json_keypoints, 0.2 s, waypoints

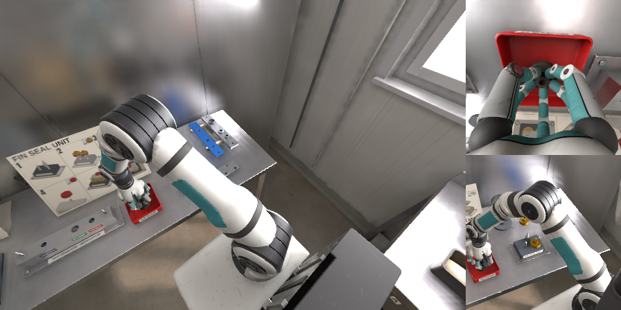R 558 215 40, 0 0 -100, 82 57 0, 24, tips 0 -20 146, 18 -6 146, 10 16 146, -12 17 147, -20 -7 147. Camera 2 140 830, 49 -40 -77, -63 -78 0
{"arm": {"points": [558.2, 215.5, 159.6, 540.2, 202.8, 39.6, 576.1, 228.0, 39.6], "thumb": [0.0, -20.2, 145.8], "index": [17.6, -5.8, 146.1], "middle": [9.9, 16.0, 145.9], "ring": [-11.9, 16.9, 146.5], "little": [-20.0, -6.7, 146.6]}}

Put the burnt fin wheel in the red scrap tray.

{"arm": {"points": [558.0, 215.3, 159.8, 532.3, 197.2, 39.8, 583.4, 233.0, 39.7], "thumb": [0.0, -31.2, 145.8], "index": [28.6, -9.8, 146.1], "middle": [17.9, 25.0, 145.9], "ring": [-18.9, 24.9, 146.5], "little": [-29.0, -9.7, 146.6]}}
